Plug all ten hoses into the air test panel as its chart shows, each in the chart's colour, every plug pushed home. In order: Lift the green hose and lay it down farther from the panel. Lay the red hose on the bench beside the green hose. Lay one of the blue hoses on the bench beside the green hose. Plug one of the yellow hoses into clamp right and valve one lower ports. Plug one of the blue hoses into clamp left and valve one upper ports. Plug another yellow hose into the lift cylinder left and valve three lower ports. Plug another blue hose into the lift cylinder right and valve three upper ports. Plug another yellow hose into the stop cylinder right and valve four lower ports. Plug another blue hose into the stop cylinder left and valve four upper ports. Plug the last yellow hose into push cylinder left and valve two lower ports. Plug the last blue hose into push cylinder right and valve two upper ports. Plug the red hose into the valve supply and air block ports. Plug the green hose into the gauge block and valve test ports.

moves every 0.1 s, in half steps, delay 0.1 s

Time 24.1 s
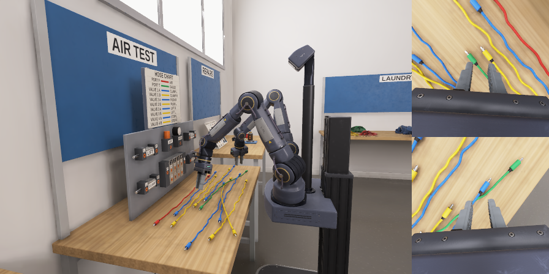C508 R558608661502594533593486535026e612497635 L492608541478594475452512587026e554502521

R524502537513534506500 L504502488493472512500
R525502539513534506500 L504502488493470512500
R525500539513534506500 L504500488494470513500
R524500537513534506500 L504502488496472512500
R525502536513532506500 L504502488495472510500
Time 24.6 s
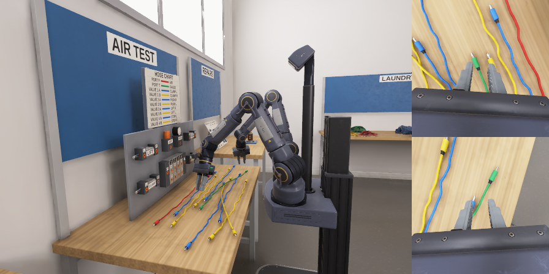C508 R565609672510590543599488502026e610497635 L493609538476590463429510570026e556503529

R524502537513532506500 L504502488493472512500
R524502537513534506500 L505502490493470512500
R525500536512534504500 L505502490493472512500
R525500536512534504500 L506502487493470512500
R524508534512532504500 L507508488495472510500
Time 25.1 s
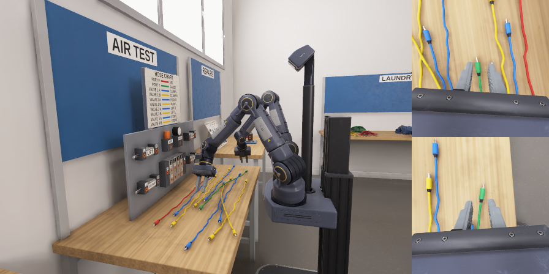C508 R571610683521585548595494469026e605498635 L494610535479585452412505547026e556505537

R522530531512528504500 L505530490495476510500
R517552522509522503500 L502552492495482508500
R509562511506512501500 L501562494498490504500
R503554501 L502554496
R503530498 L503532498
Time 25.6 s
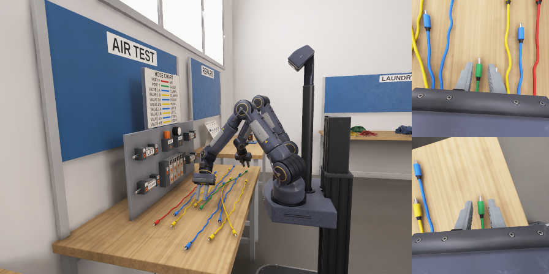C508 R575621689529582550587499451026e591504637 L494621534482582445405500532026e553512547

hold
hold
R501498497
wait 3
R501496497
L502498496
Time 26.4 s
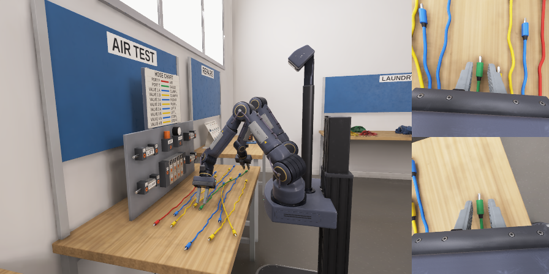C508 R575624689528582550587500451026e586506637 L494624534482582446405500532026e551514549

hold
hold
R502500499 L502502499
R500508496501500502500 L500512500e489510502
R497518495 L500524500e485516507
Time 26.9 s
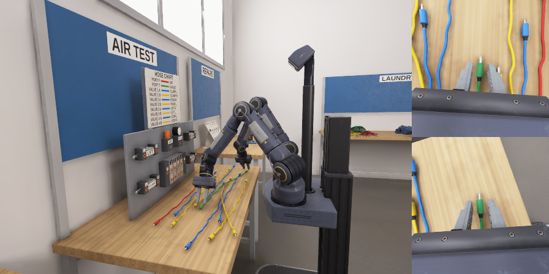C508 R575624689528582550587500451026e587506637 L495624533482582446405500532026e551514549

R498520497 L499524498e488518510
R501518497 L502520499e490514511
L502510499e494508506
R501502497 Le497504502
hold
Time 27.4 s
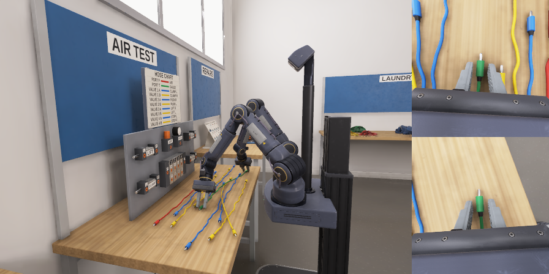C508 R575628688528582550587500451026e582508637 L494629534482582446405500532026e549517551

hold
R502498499500500500474 L502500499500500500475
hold
hold
hold
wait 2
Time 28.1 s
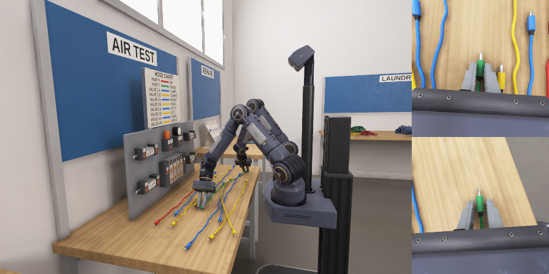C508 R575628688528582550587500451014e582509637 L494629534482582445405500532013e549517551

R500494500 L503494498
R496476500500498500500 L507476496
R491456504500494500500 L510456494
R485442507500492500500 L516442492
R479438511500490500500 L520438490
